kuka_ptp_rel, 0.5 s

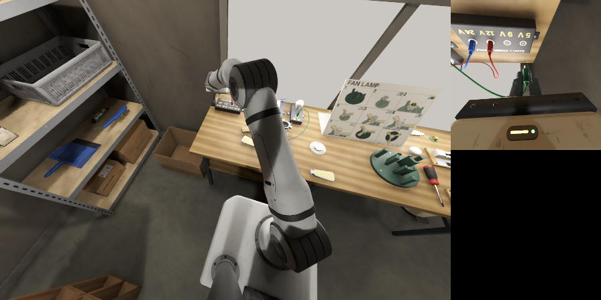R joints -39 51 76 -54 22 72, 718 443 130, 67 15 -73, -22 98 0, 11. Torso joints 470. Base. Camera -10 171 707, 51 16 -85, 30 -95 0

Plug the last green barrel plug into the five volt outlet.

PTP_REL {A1 0.32, A2 4.67, A3 -2.04, A4 -5.88, A5 -1.57, A6 6.06}
GRIP(0.0)
